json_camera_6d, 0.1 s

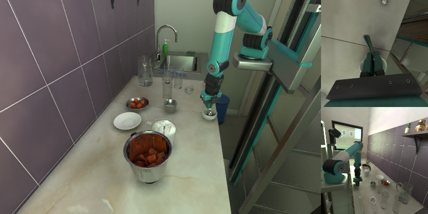R 274 -12 899, 7 67 74, 97 -23 11, 5. Camera 568, -1 -82 -57
{"arm": {"position": [0.274, -0.012, 0.899], "rotation": [-0.246, -0.707, 0.663, 0.966, -0.231, 0.113], "gripper": 0.005}}

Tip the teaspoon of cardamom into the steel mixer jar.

{"arm": {"position": [0.278, -0.012, 0.901], "rotation": [-0.110, -0.703, 0.703, 0.984, -0.178, -0.023], "gripper": 0.000}}
